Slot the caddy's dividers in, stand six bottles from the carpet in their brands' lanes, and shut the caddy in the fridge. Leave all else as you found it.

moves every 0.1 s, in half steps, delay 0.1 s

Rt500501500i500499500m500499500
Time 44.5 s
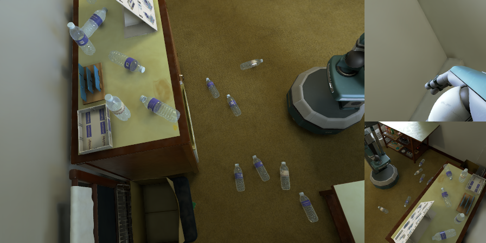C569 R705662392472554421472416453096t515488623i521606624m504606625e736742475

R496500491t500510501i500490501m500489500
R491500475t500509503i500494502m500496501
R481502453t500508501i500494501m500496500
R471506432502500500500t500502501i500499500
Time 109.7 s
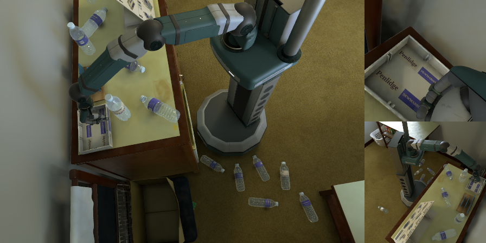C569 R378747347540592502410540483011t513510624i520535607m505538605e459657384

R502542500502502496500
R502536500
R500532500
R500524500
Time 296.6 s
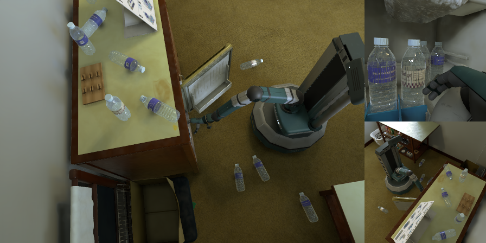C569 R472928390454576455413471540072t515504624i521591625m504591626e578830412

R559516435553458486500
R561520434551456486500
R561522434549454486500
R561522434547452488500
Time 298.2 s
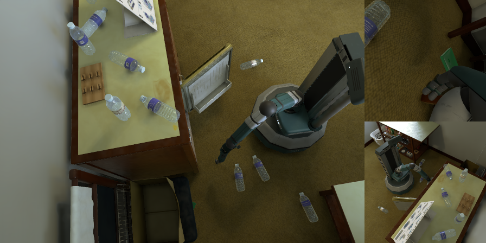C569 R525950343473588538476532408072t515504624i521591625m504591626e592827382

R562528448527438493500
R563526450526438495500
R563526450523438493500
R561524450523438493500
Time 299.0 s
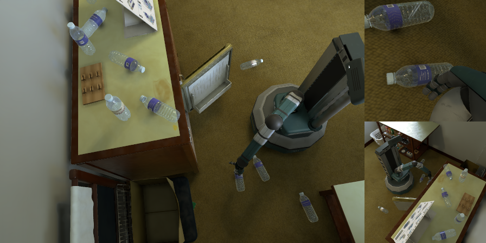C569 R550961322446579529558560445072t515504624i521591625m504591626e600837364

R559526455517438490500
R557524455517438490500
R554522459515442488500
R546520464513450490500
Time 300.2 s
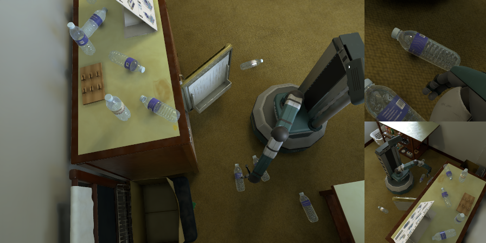C569 R570969306444583502583555511072t515503624i521591625m504591626e608848353

R494516503502502500500
R490528503502504500500
R484540504500504500500
R481550506500504500500
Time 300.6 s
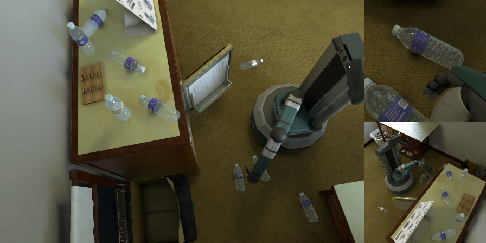C569 R567975307445583504583555510074t515502624i521592626m504592626e606854352

R481554506500506500500
R480552504500506500500
R478546505500504500500
R480536504498504500500
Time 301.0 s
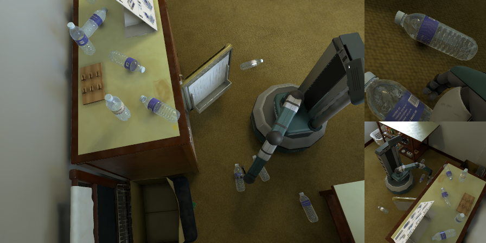C569 R563986308445583507584555507075t515502624i521592626m504592626e603865352

R482528504
R488518501498502500500
R492512501500502500500
hold
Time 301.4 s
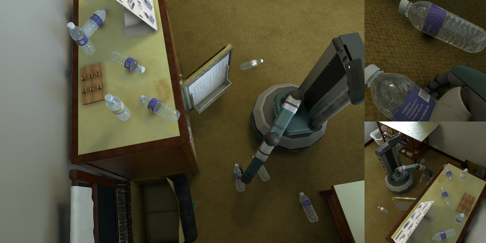C569 R560991309445583508583555505075t515502624i521592626m504592625e601870352

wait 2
Rt501505500i500496500m500495500
hold
R500504498i500496500m500495500
Rt500504500i500495500m500495500
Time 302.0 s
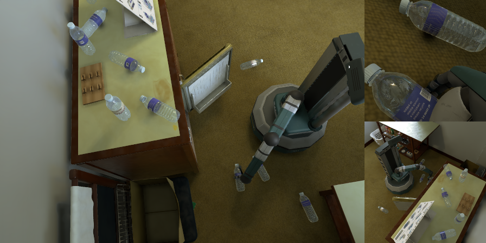C569 R560991309445583508584555505067t515506624i521588625m504588625e601871352

Rt500504500m500495500
Rt500504500i500495500m500500501
R500500500t500499500i501500500m500501500
Rt500511500i500493500m500496500
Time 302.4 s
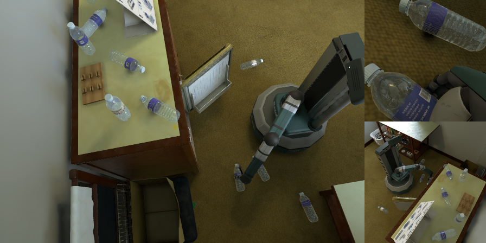C569 R560991309445583508583555505062t515509624i521585625m504586626e601871352

Rt501524497i500485498m500491498
Rt502534494i499478497m500488498
hold
Rt503534493i499477497m500487498
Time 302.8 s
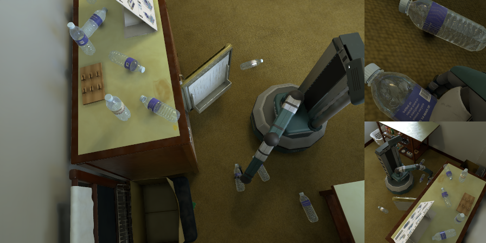C569 R560991309445583508583555504056t515512624i521583625m504583625e601871352

R500500500i499477496
R500502500
Rt503533492
hold
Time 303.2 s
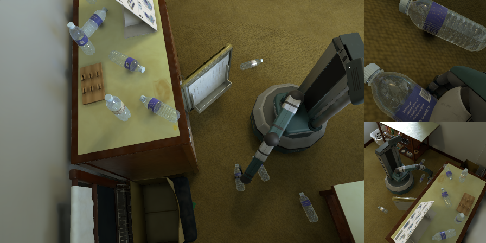C569 R560992309445583508583555505055t515512625i521581625m504582625e601871352

R500502500
hold
hold
hold
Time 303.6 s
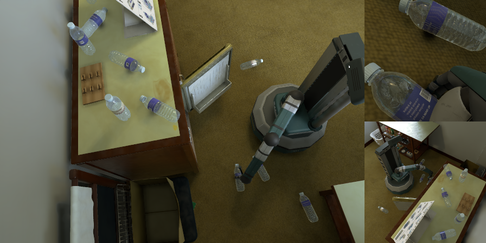C569 R560992309445583508583555505054t515512624i521581625m504582625e601871352

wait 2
R500492500
R500478500
R500452500
R498430500498504502500
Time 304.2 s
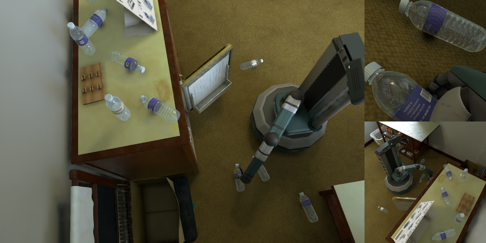C569 R560989309445583508584555505054t515513624i521582625m504582625e601867352

R494418503495516505500
R489420505491528509500
R479434511487542512500
R472450515484554514500
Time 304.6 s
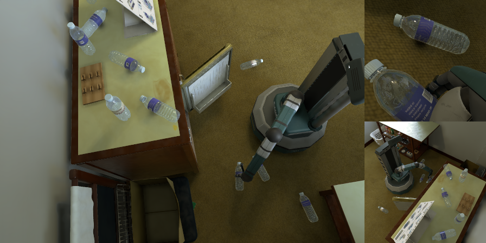C569 R558973310442581512580559489054t515513624i521582625m504583626e602851356

R466460520479562513500
R462462521477564513500
R460464523477564511500
R460464523475564509500t501532492m501487497
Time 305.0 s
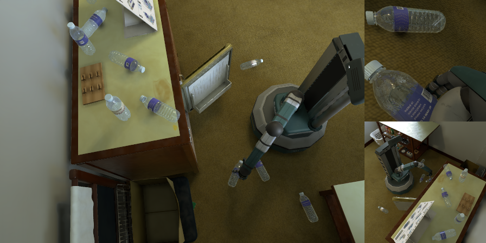C569 R550964315444579527559560446054t516513624i521582625m504583626e599841362

R458462523473562507500
R457462525473562507500
R457462527470562506500
R457462527470562504500
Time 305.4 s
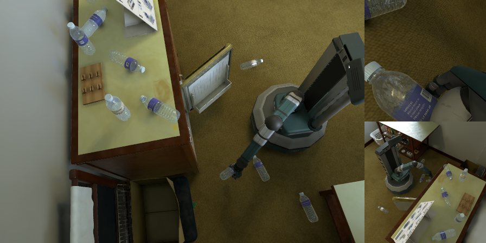C569 R541957321455582535522548415054t515513624i521582625m504582625e597833369

R455462530468560502500
R455462532466560502500
R455460532464560502500
R454462534464558502500
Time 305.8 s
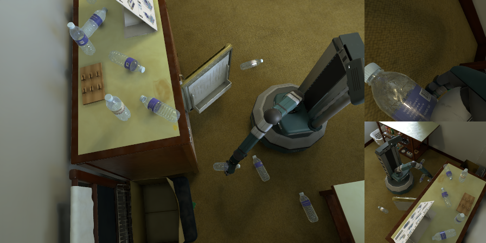C569 R532950327469590531479525406054t515513624i521582625m504582625e596827377

R454462536462556501500
R454460536460556501500
R456460535458554501500
R456462537456552501500
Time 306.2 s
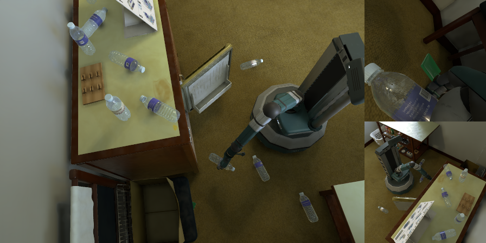C569 R523942333479597514440499420054t515512624i521582625m504582625e594822384

R456464539454552501500
R457462541452550502500
R457462541452546502500
R457464541450546502500
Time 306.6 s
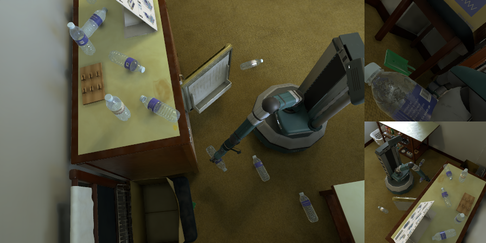C569 R514935340479597487415475453055t515512624i521582625m504582625e593820391

R457464541446544500500
R457464543444542503500
R457466543444538503500
R457468543442536503500
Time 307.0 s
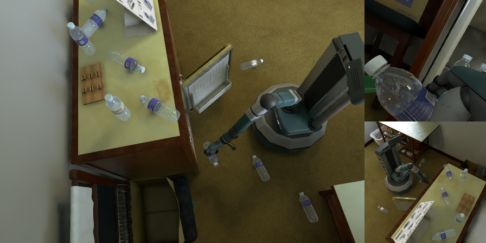C569 R504927348469585457407464496055t515512624i520581625m504582625e590820395

R457468543440532505500
R457470541438530505500
R457470541436526508500
R454472540434522508500t504534493i500479497m500488497
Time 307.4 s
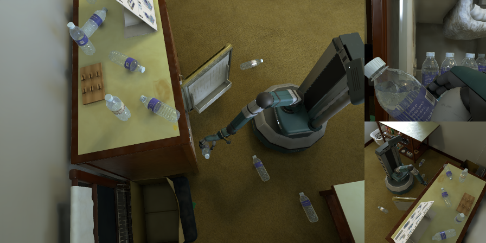C569 R494919355454557432411469534055t513512624i520581625m504582625e584825399

R454474538434518508500
R452476536435514510500
R449482528437510512500
R448488520441506511500
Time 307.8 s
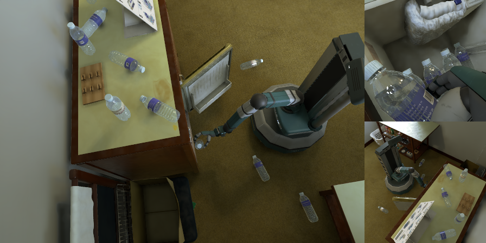C569 R483913362442517421419486557055t513511624i521581625m504582625e577835400

R449494510455502507500t506534493
R448498500470500506500
R446498490486500504500
R450500484
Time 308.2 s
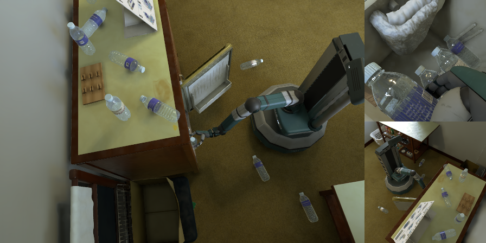C569 R472911362441490420420500560055t513511624i521581625m504582625e572847400

R454502483500500500500
R458502485
R468500488
R481498492502500500500
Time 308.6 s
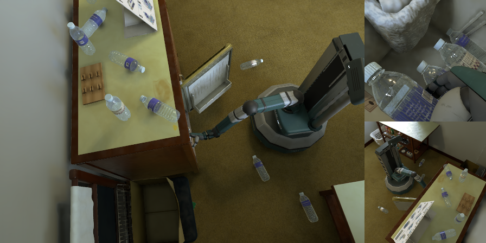C569 R462912359441488420420500559055t514511624i521581625m504582625e570853399

R492498497
Rt506534493
hold
hold
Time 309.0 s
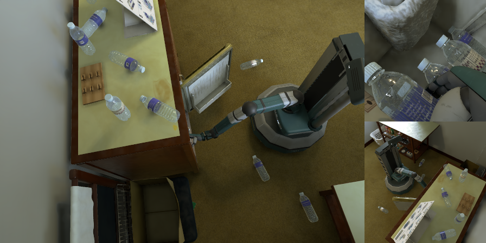C569 R461912358441489420420500559055t514511624i521581625m504581625e570854399

R500500500502500498500
R500504500503500494500
R500514498503500494500
R500522498502500496500
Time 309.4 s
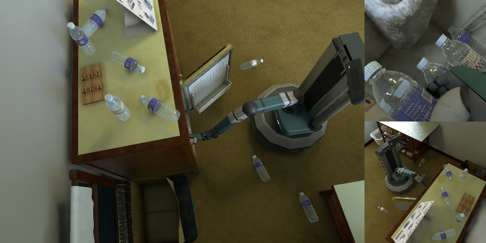C569 R460913358441492420420501559055t515512624i521581625m504581625e570854399

R500528500502500498500
R500528500
R500530500
R500530500
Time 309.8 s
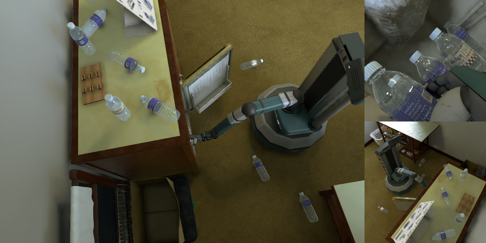C569 R460920358441494420420501559054t515512624i521581625m504581625e569859398

R500526502
R500526502
R500518500
R500510500
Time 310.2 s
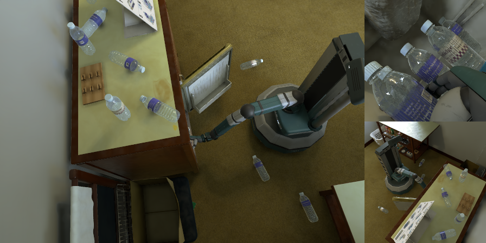C569 R460926358441494420420501559054t515512624i521581625m504581625e568864398

hold
hold
hold
R500504500t501518498i500489499m500494499
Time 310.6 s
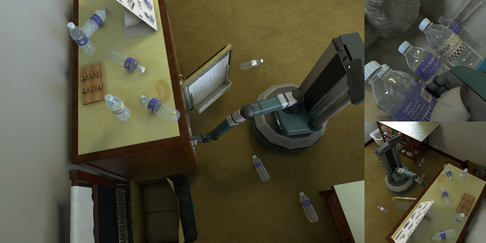C569 R460927358441493420420501559054t516512624i521581625m504581625e568865398

Rt499500500i499500500m500499500
Rt500498500i500502500m500502500
Rt500497500i500504500m500504500
Rt500491499i500510500m500510500
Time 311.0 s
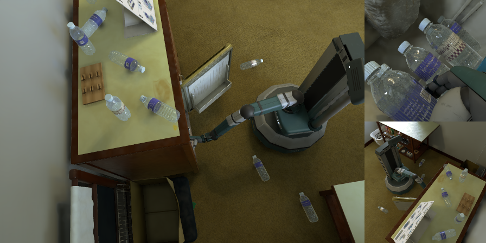C569 R460927358441494420420501559060t516508624i521583625m504583625e568865398

Rt499491500i500512500m500512500
Rt499494500i500505500m500506500
Rt499500500m501500500
Rm500497500
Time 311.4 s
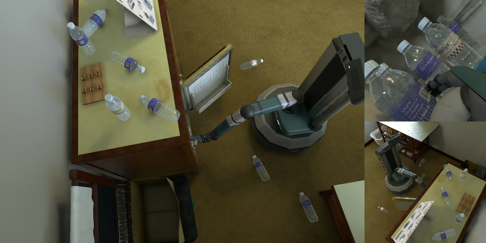C569 R460927358441494420420501559078t515500624i521593626m504593625e568865398

hold
Rt500501500
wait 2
R505500507
R512498517500502500500
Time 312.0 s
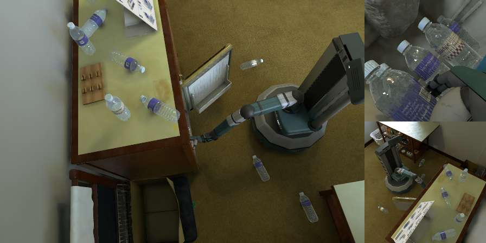C569 R461927358441494420420501559074t515502624i521591626m504591625e568865398

R524494531500504500500
R535490542502504500500
R546486547508506499500
R552486546518506498500
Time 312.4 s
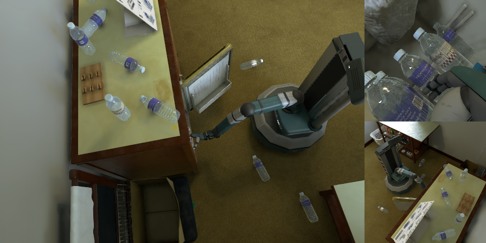C569 R467926365438495422421501562074t515502624i521591626m504591625e569856401

R556492530534502494500
R559498509547498490500
R565504490559492489500
R570512476565486488500
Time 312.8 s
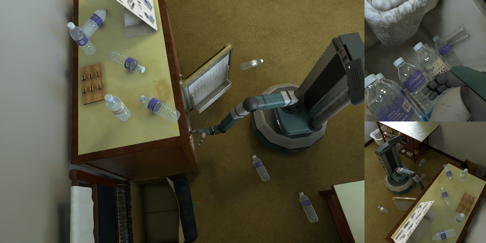C569 R479925371438520424422487561074t515502624i521591626m504591625e574841403

R573514469567482490500
R574516465565478490500
R576518465565474490500
R576520463563470490500
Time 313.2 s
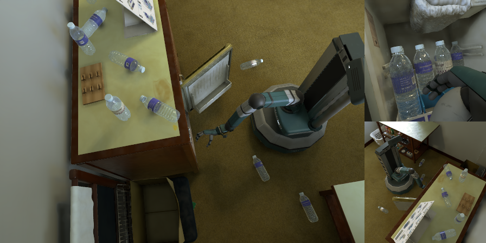C569 R495930366450559436413468538074t515502624i521591626m504591625e581829401

R576520463562466493500
R576520463562464493500
R574520463558460493500
R574520463556458495500
